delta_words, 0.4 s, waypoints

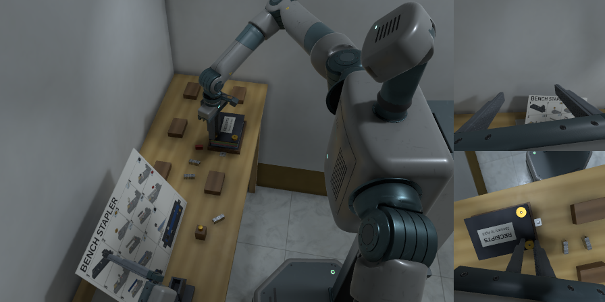R -57 1130 1089, 0 100 0, -54 0 -84, 22. L -265 816 335, -81 30 51, 36 -43 83, 128. Base. Camera 1203, -1 75 66, 100 1 0

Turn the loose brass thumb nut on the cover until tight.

R right 0 cw 4 close 10 L right 0 B500500500
